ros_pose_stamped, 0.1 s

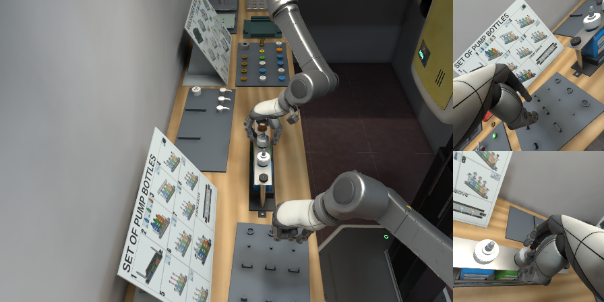R 505 -50 1002, 0 0 -100, 91 -41 0, 46, tips 13 19 134, 26 82 136, 7 82 135, -11 44 70. L 451 291 1013, 0 0 -100, -97 26 0, 12, tips 15 -31 134, 16 -71 136, 7 -47 80, -11 -44 71. Base. Camera 550 769 1760, 6 -71 -70, -100 -4 -4
right_pose: {position: {x: 0.5051, y: -0.0504, z: 1.0025}, orientation: {x: -0.840, y: -0.543, z: 0.001, w: 0.001}}
right_gripper: {position: 0.0463}
right_thumb: {thumb_x: 0.0135, thumb_y: 0.0194, thumb_z: 0.1340}
right_index: {index_x: 0.0260, index_y: 0.0818, index_z: 0.1356}
right_middle: {middle_x: 0.0069, middle_y: 0.0819, middle_z: 0.1352}
right_ring: {ring_x: -0.0106, ring_y: 0.0437, ring_z: 0.0705}
left_pose: {position: {x: 0.4512, y: 0.2911, z: 1.0132}, orientation: {x: 0.608, y: -0.794, z: -0.002, w: 0.000}}
left_gripper: {position: 0.0120}
left_thumb: {thumb_x: 0.0153, thumb_y: -0.0306, thumb_z: 0.1340}
left_index: {index_x: 0.0161, index_y: -0.0707, index_z: 0.1355}
left_middle: {middle_x: 0.0071, middle_y: -0.0469, middle_z: 0.0804}
left_ring: {ring_x: -0.0106, ring_y: -0.0436, ring_z: 0.0711}
base: {forward: 0.0000, left: 0.0000, turn_left: 0.000}

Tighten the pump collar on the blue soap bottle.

right_pose: {position: {x: 0.5051, y: -0.0503, z: 1.0025}, orientation: {x: -0.840, y: -0.543, z: 0.001, w: 0.001}}
right_gripper: {position: 0.0460}
right_thumb: {thumb_x: 0.0134, thumb_y: 0.0190, thumb_z: 0.1340}
right_index: {index_x: 0.0262, index_y: 0.0824, index_z: 0.1358}
right_middle: {middle_x: 0.0069, middle_y: 0.0816, middle_z: 0.1352}
right_ring: {ring_x: -0.0106, ring_y: 0.0438, ring_z: 0.0708}
left_gripper: {position: 0.0115}
left_thumb: {thumb_x: 0.0152, thumb_y: -0.0303, thumb_z: 0.1340}
left_index: {index_x: 0.0164, index_y: -0.0698, index_z: 0.1355}
left_middle: {middle_x: 0.0070, middle_y: -0.0470, middle_z: 0.0806}
left_ring: {ring_x: -0.0106, ring_y: -0.0439, ring_z: 0.0713}
base: {forward: 0.0001, left: 0.0000, turn_left: 0.000}
